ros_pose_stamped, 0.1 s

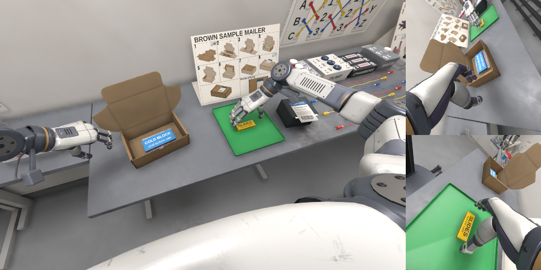R 506 -354 49, -1 0 -100, -1 100 0, 96, tips 15 -15 121, 21 111 122, 4 110 123, -12 112 119, -28 107 101. L 479 202 147, 18 1 -98, -35 94 -6, 45, tips 15 -17 125, 24 -77 125, 6 -77 125, -10 -40 66, -22 -39 60. Base. Head -19 55. Camera 118 -23 613, 55 -18 -82, -32 -95 0
right_pose: {position: {x: 0.5060, y: -0.3539, z: 0.0490}, orientation: {x: 0.007, y: -1.000, z: -0.001, w: 0.003}}
right_gripper: {position: 0.0960}
right_thumb: {thumb_x: 0.0147, thumb_y: -0.0151, thumb_z: 0.1211}
right_index: {index_x: 0.0208, index_y: 0.1108, index_z: 0.1217}
right_middle: {middle_x: 0.0040, middle_y: 0.1103, middle_z: 0.1232}
right_ring: {ring_x: -0.0119, ring_y: 0.1118, ring_z: 0.1191}
right_little: {little_x: -0.0275, little_y: 0.1067, little_z: 0.1006}
left_pose: {position: {x: 0.4792, y: 0.2017, z: 0.1466}, orientation: {x: -0.179, y: 0.980, z: -0.013, w: 0.090}}
left_gripper: {position: 0.0454}
left_thumb: {thumb_x: 0.0147, thumb_y: -0.0168, thumb_z: 0.1246}
left_index: {index_x: 0.0239, index_y: -0.0772, index_z: 0.1252}
left_middle: {middle_x: 0.0060, middle_y: -0.0772, middle_z: 0.1253}
left_ring: {ring_x: -0.0100, ring_y: -0.0403, ring_z: 0.0660}
left_little: {little_x: -0.0216, little_y: -0.0387, little_z: 0.0600}
base: {forward: 0.0000, left: 0.0000, turn_left: 0.000}
head: {pan: -0.323, tilt: 0.957}

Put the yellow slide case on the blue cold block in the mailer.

right_pose: {position: {x: 0.5070, y: -0.3542, z: 0.0256}, orientation: {x: 0.007, y: -1.000, z: -0.001, w: 0.002}}
right_thumb: {thumb_x: 0.0147, thumb_y: -0.0164, thumb_z: 0.1212}
right_index: {index_x: 0.0208, index_y: 0.1097, index_z: 0.1214}
right_middle: {middle_x: 0.0040, middle_y: 0.1110, middle_z: 0.1233}
right_ring: {ring_x: -0.0121, ring_y: 0.1120, ring_z: 0.1185}
right_little: {little_x: -0.0283, little_y: 0.1091, little_z: 0.0990}
left_pose: {position: {x: 0.4793, y: 0.2015, z: 0.1466}, orientation: {x: -0.179, y: 0.980, z: -0.013, w: 0.090}}
left_gripper: {position: 0.0457}
left_thumb: {thumb_x: 0.0149, thumb_y: -0.0165, thumb_z: 0.1246}
left_index: {index_x: 0.0238, index_y: -0.0773, index_z: 0.1252}
left_middle: {middle_x: 0.0060, middle_y: -0.0773, middle_z: 0.1252}
left_ring: {ring_x: -0.0101, ring_y: -0.0403, ring_z: 0.0658}
left_little: {little_x: -0.0212, little_y: -0.0392, little_z: 0.0596}
base: {forward: 0.0000, left: -0.0001, turn_left: 0.000}
